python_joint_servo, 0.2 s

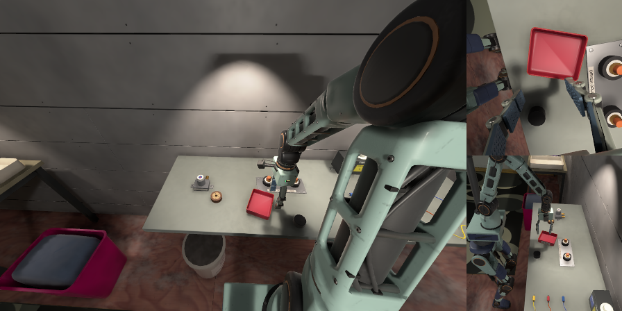R joints 16 14 12 126 -4 41 -96, 399 -26 134, 0 1 -100, 100 8 0, 76. Torso joints 401. Base. Camera 5 138 687, 76 3 -65, 3 -100 0
arm.servo_j([0.271, 0.241, 0.211, 2.200, -0.062, 0.710, -1.669])
arm.gripper.move(0.076)
torso.move(0.401)
base.move(0.000, 0.000, 0.000)

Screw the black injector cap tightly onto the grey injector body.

arm.servo_j([0.397, 0.232, 0.195, 2.245, -0.065, 0.674, -1.938])
